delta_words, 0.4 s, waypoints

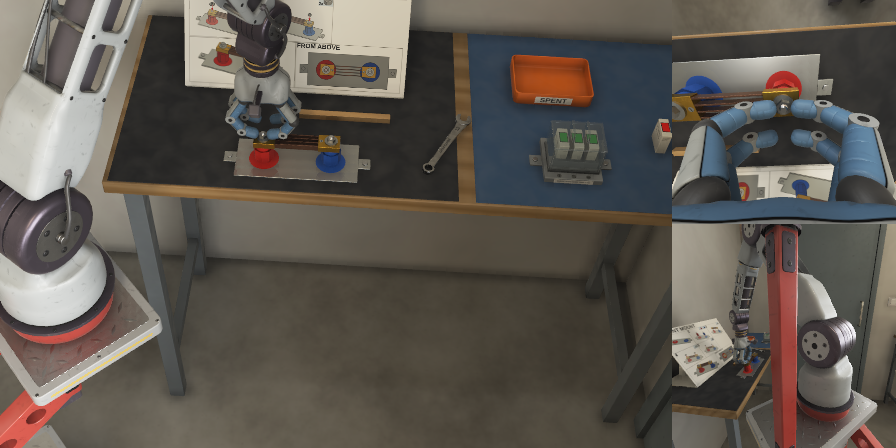R -92 1186 1145, 0 100 0, -100 0 8, 14, tips 19 -15 130, 18 15 131, -18 15 130, -18 -15 131. Base. Camera 2095, 2 78 62, 100 -3 0

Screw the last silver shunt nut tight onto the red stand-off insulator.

R left 3 near 1 ccw 12 close 14t500508496i500486493m500486494r500514494 B500500500
